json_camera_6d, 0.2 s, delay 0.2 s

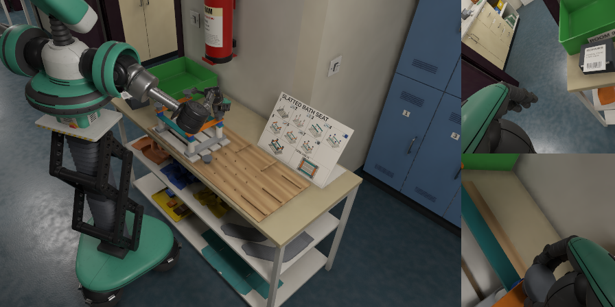R -58 -187 1841, -2 76 65, 37 -60 71, 28, tips 13 25 123, 24 68 125, 6 67 124, -10 42 56, -22 41 51. L -836 -432 1862, -2 77 64, -34 60 -72, 96, tips 15 12 123, 21 -106 124, 4 -106 125, -13 -107 122, -28 -104 102. Base. Camera 1220, 2 -76 -65
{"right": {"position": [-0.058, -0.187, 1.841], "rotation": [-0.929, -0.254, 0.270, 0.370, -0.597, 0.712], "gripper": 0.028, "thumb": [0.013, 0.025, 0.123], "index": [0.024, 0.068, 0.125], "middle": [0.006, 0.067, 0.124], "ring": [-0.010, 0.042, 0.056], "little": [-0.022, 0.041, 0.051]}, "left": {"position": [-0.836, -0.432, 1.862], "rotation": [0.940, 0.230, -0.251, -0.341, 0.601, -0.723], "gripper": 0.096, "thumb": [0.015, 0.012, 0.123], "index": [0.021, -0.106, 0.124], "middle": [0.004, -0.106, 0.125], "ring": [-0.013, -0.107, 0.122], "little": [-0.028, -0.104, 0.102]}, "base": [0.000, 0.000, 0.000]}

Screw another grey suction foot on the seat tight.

{"right": {"position": [-0.057, -0.188, 1.842], "rotation": [-0.905, -0.282, 0.319, 0.426, -0.580, 0.694], "gripper": 0.013, "thumb": [0.018, 0.042, 0.119], "index": [0.022, 0.061, 0.123], "middle": [0.006, 0.062, 0.122], "ring": [-0.010, 0.043, 0.056], "little": [-0.021, 0.042, 0.051]}, "left": {"position": [-0.837, -0.432, 1.863], "rotation": [0.940, 0.230, -0.252, -0.341, 0.601, -0.723], "gripper": 0.096, "thumb": [0.015, 0.012, 0.123], "index": [0.021, -0.106, 0.124], "middle": [0.004, -0.106, 0.125], "ring": [-0.013, -0.107, 0.122], "little": [-0.028, -0.104, 0.102]}, "base": [0.000, 0.000, -0.001]}
